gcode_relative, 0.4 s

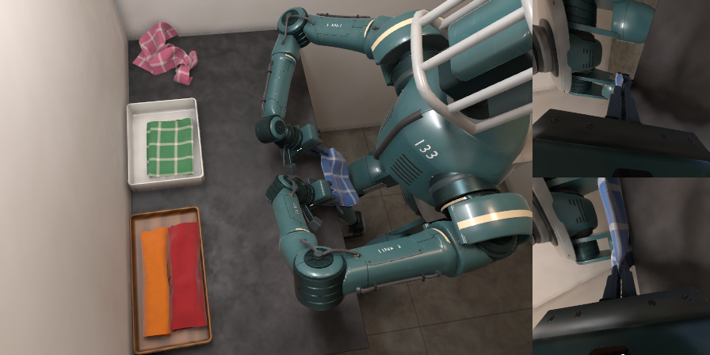R 208 -137 45, -76 5 -65, 65 1 -76, 4. L 210 9 42, -75 -5 -66, 66 -1 -75, 4. Camera 511 372 1063, -12 -40 -91, -99 15 6

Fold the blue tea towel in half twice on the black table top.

T1 G91 G1 X33.8 Y0.0 Z-4.3 A0.0 B0.0 C0.0 S0.0
T2 G91 G1 X33.3 Y0.3 Z-3.1 A0.0 B0.0 C0.0 S3.0
